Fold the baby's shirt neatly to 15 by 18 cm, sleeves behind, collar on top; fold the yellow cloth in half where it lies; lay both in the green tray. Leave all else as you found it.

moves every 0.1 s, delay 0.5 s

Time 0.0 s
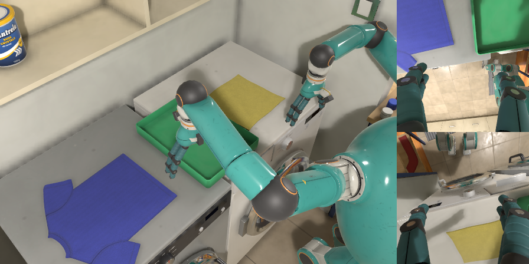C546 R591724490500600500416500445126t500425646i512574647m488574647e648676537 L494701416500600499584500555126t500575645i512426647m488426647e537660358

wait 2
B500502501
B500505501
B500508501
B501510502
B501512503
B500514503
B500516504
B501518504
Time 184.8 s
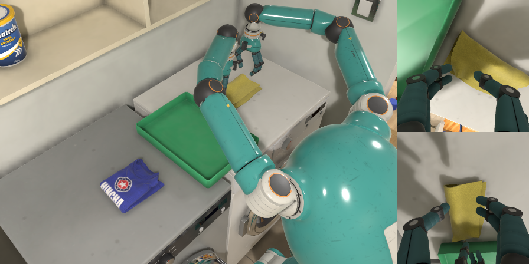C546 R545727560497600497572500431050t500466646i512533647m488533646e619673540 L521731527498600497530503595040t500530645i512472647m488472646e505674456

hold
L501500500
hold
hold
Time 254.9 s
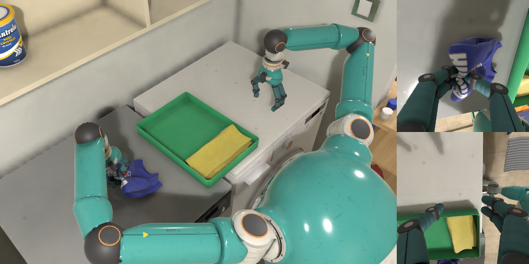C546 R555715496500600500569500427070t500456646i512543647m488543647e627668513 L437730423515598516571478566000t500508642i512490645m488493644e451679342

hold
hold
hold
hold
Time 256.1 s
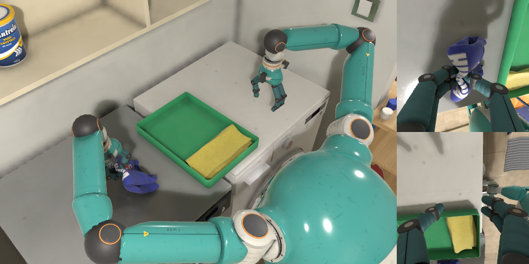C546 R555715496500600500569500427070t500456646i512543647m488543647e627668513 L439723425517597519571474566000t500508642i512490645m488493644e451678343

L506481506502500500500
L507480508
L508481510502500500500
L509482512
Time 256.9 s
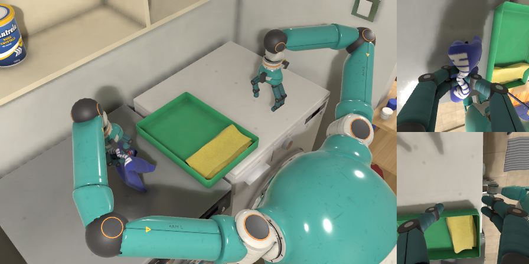C546 R555715496500600500569500427070t500456646i512543647m488543647e627668513 L442709428518596522571472565000t500508642i512490645m488493644e452674346

L519490528503499502500e504489520
L519495528
L519498528502500501500
L519499529502500501500
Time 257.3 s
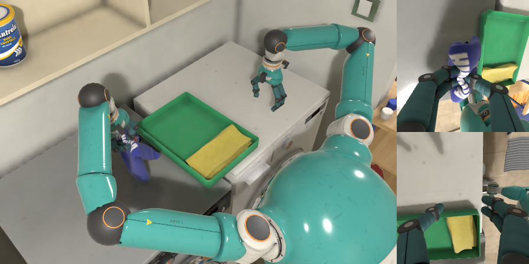C546 R555715496500600500569500427070t500456646i512543647m488543647e627668513 L447701435517595526570470565000t500508642i512490645m488493644e453671351

L519499529501499501500
L520499529501499501500
L520499529
L520500529501500501500e509494525
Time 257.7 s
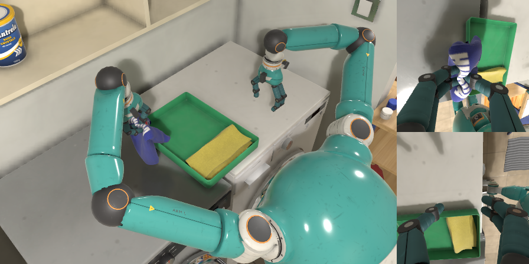C546 R555715496500600500569500427070t500456646i512543647m488543647e627668513 L455697447514595529570470564000t500508642i512490645m488493644e454667360

L519500528502499501500e510493523
L519499527
L519499526
L519500524
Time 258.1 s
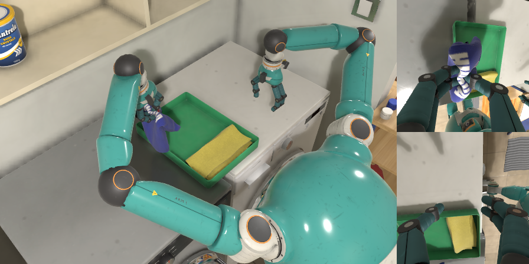C546 R555715496500600500569500427070t500456646i512543647m488543647e627668513 L463696460513594531570470564000t500508642i512490645m488493644e456665372

L518501523
L517501521
L516502520
L515502519
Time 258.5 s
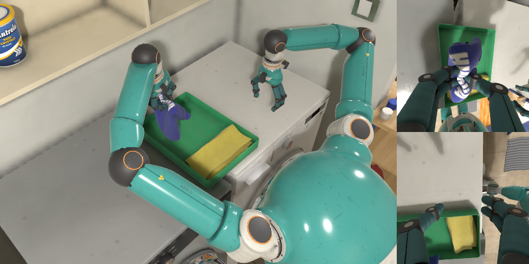C546 R555715496500600500569500427070t500456646i512543647m488543647e627668513 L471696472512594532570469565000t500508642i512490645m488493644e460663383

L513503517
L512503515
L511502513500499500500
L510502511
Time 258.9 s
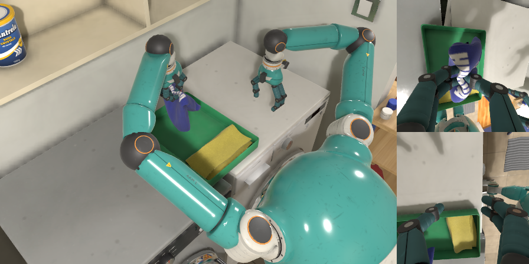C546 R555715496500600500569500427070t500456646i512543647m488543647e627668513 L480696484512594532570469565000t500508642i512490645m488493644e465663393

L508502509
L506501507500500499500
L504500504
hold
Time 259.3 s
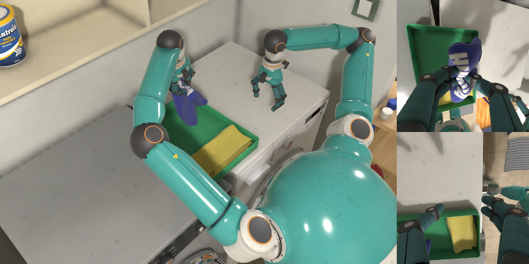C546 R555715496500600500569500427070t500456646i512543647m488543647e627668513 L486698491512594532570469565000t500508642i512490645m488493644e470663401

L500500500
hold
hold
hold
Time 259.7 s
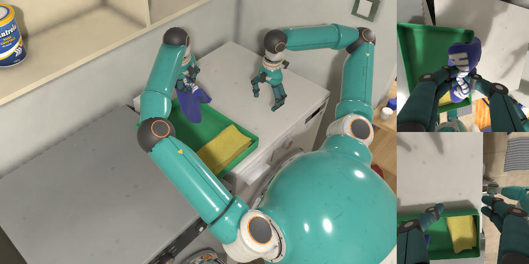C546 R555715496500600500569500427070t500456646i512543647m488543647e627668513 L489698496512594532569469565000t500508642i512490645m488493644e473663405

hold
hold
L504500503
L508500506
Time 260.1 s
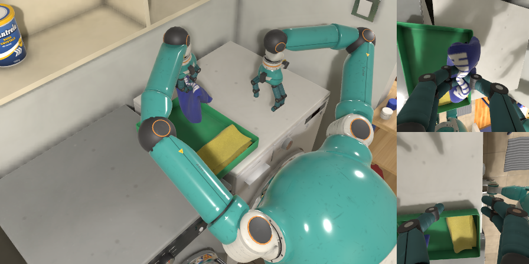C546 R555715496500600500569500427070t500456646i512543647m488543647e627668513 L490698496512594532569469565000t500508642i512490645m488493644e473663406

L511501507
L511502507
L511502507501500499500
L511503507
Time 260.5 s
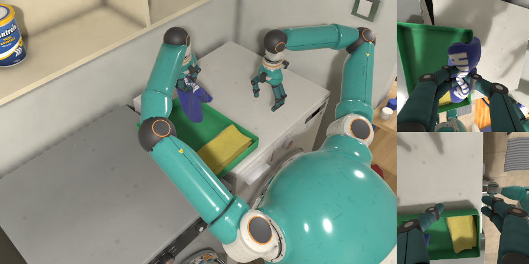C546 R555715496500600500569500427070t500456646i512543647m488543647e627668513 L490698496512594532569469565000t500508642i512490645m488493644e473663406

L510505507501500499500
L509506506
L507507505e503500503
L506510505e502502503
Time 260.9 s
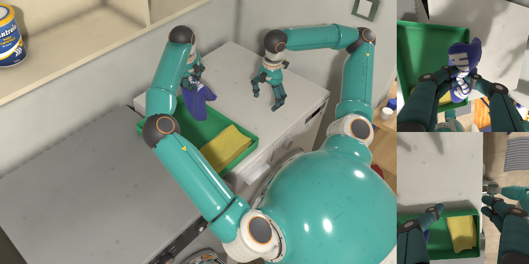C546 R555715496500600500569500427070t500456646i512543647m488543647e627668513 L494699499512594532569469565000t500508642i512490645m488493644e476663408

L504512505e500505502
L503514504e499505502
L500512501500500499500
L497510497
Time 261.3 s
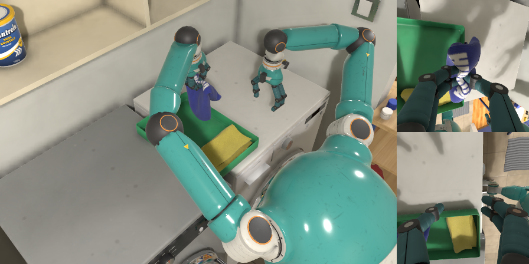C546 R555715496500600500569500427070t500456646i512543647m488543647e627668513 L498701502514593533569467565000t500508642i512490645m488493644e477664411

L492508495500501498500
L489507493
L488507492500500498500
L489507492499500498500
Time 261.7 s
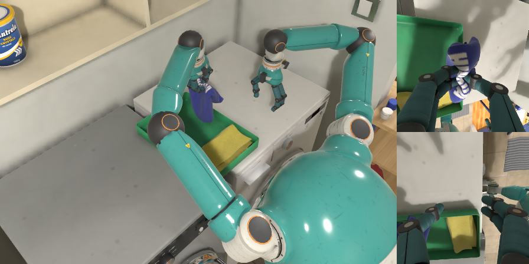C546 R555715496500600500569500427070t500456646i512543647m488543647e627667513 L500706504514593533569467565000t500508642i512490645m488493644e478666412

L490508493
L490508493499501499500
L490507492499501498500
L491507492
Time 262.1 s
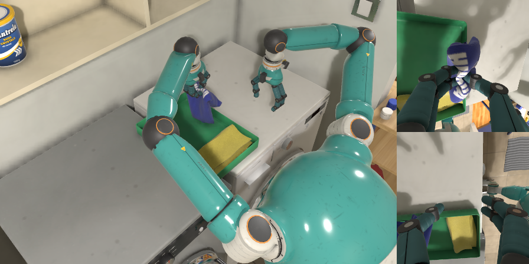C546 R555715496500600500569500427070t500456646i512543647m488543647e627667513 L498710502516593533569466564000t500508642i512490645m488493644e474668410

L491507493500500499500
L492507494500500499500i500512495
L492505494
L493505495499500499500
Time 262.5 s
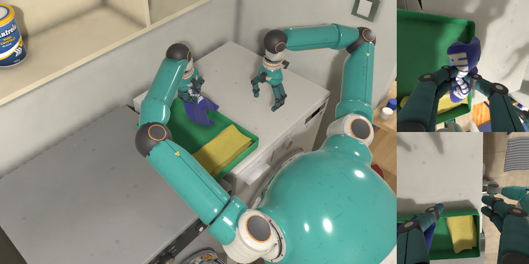C546 R555715496500600500569500427070t500456646i512543647m488543647e627667513 L493713499518593532568465564000t500508642i512490645m488493644e470670407

L496503497
hold
hold
hold
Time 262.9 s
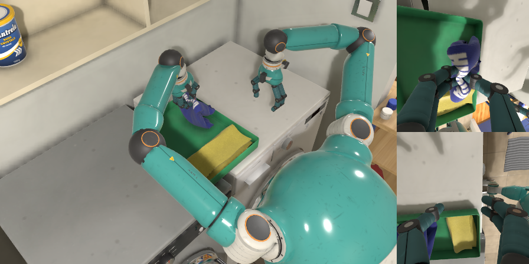C546 R555715496500600500569500427070t500456646i512543647m488543647e627667513 L489717495520593532567463564000t500508642i512490645m488493644e466673403

hold
hold
hold
hold
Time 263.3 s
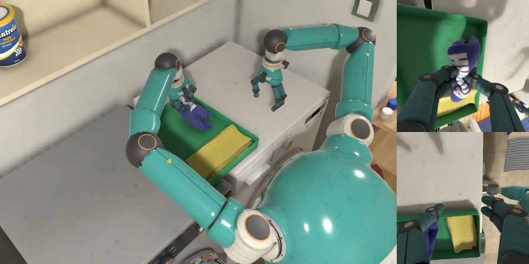C546 R555715496500600500569500427070t500456646i512543647m488543647e627667513 L487718494521593531567463564000t500508642i512490645m488493644e465674402

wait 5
L498502498
L496505497
L495507496
L495507495500500499500
L494509494
L493510494
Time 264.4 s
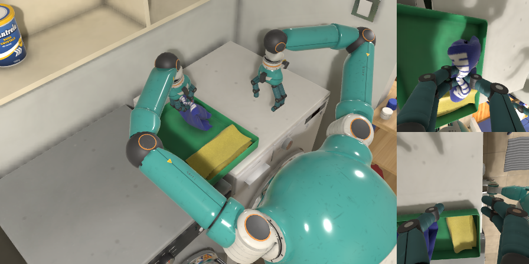C546 R555715496500600500569500427070t500456646i512543647m488543647e627667513 L487718494521593531567463564000t500508642i512490645m488493644e465674402

L492511494499501499500
L492512494
L492513494498500500500
L492513494497500501500
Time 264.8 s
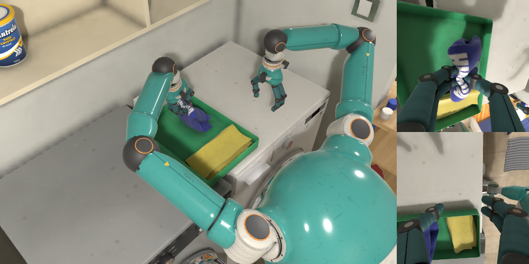C546 R555715496500600500569500427070t500456646i512543647m488543647e627667513 L485721492522593531567463564000t500508642i512490645m488493644e463675400

L492514494497500502500
L492515494497500502500
L493515494497500502500
L494514495496500502500
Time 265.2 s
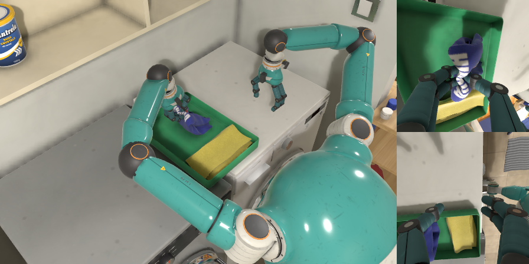C546 R555715496500600500569500427070t500456646i512543647m488543647e627667513 L482726489523593530567463564000t500508642i512490645m488493644e460678397

L495513496495500503500e503499504
L496512497494500505500
L497510497494500505500
L497509498494500505500
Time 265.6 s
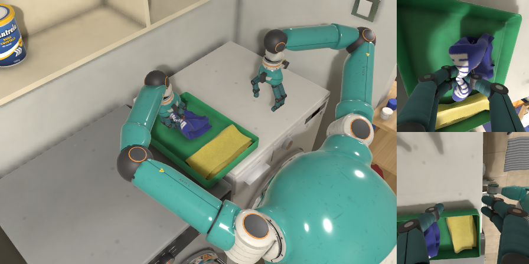C546 R555715496500600500569500427070t500456646i512543647m488543647e627667513 L478732486521595525568468566000t500508642i512490645m488493644e459680397

L497509498495500505500
L498508499495500504500
L499506499496500503500
L499504499497500503500
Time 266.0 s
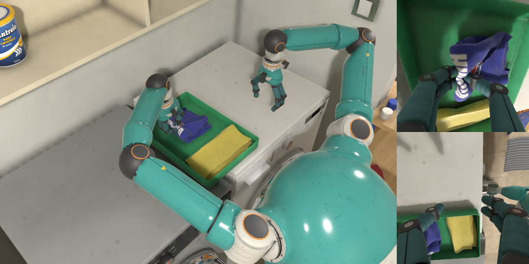C546 R555715496500600500569500427070t500456646i512543647m488543647e627668513 L476738484516597519569475568000t500508642i512490645m488493644e460680398

L499502499
L500501500
hold
hold
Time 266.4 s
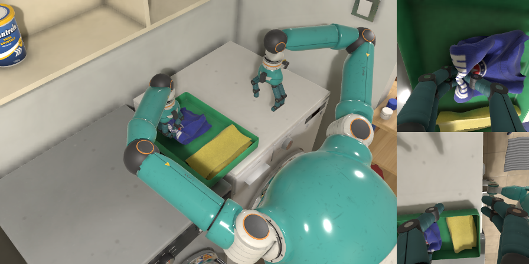C546 R555715496500600500569500427070t500456646i512543647m488543647e627668513 L475742483509599510571487569000t500508642i512490645m488493644e462680402

L500501500499500501500t500490496i500511496m500508497
L499501499498499501500t500492497i500510497m500506498
L499501499498499501500t500495498i500507497m500503499
L499501498498500502500t500504501i500499499m500496501
L498501498t500509503i500494501m500491502
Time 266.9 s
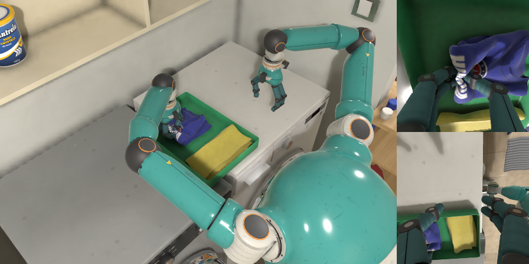C546 R555715496500600500569500427070t500456646i512543647m488543647e627668513 L475743483507599508571489570000t500508642i512490645m488493644e463680403

L498500498499500502500t500509503i500494501m500491502
L498500498498500502500t500511502i500491501m500491501
L499500499498500501500t500508501i500495500m500495500
L498501499498500501500t500510500i500494500m500494500
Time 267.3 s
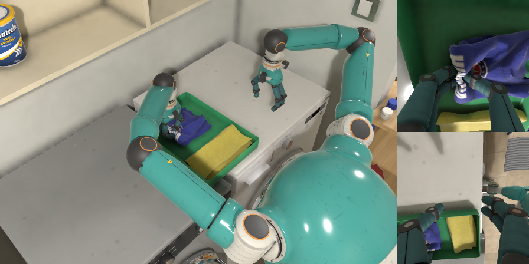C546 R555715496500600500569500427070t500456646i512543647m488543647e627668513 L474743482506600505570492571000t500508643i512490646m488492645e464680404

L498500498498500502500t500508500i500497500m500496500
L498500498t500509500i500495500m500495500
L498499498499500501500t500508500i500495500m500495500
L498498498499500501500t500507500i500495500m500495500
